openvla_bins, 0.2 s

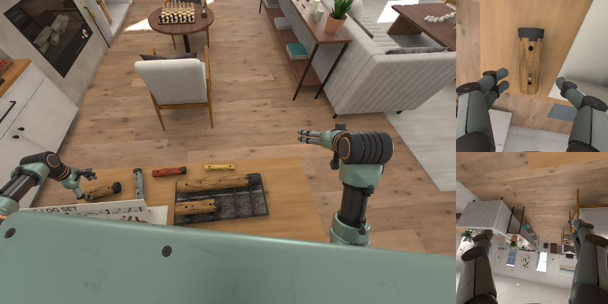R 327 -56 580, 19 -20 96, -98 -1 19, 126, tips 0 -75 146, 12 74 147, -12 74 147. L -621 158 769, 0 51 86, 30 82 -49, 78, tips 0 48 145, 12 -46 147, -12 -46 147. Base. Camera 847, 0 -51 -86

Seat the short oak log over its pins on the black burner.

128 128 128 128 128 128 255 128 128 128 128 128 128 128 128 128 128 128 128 128 128 128 158 128 128 128 128 128 128 128 128 128 128 128 128
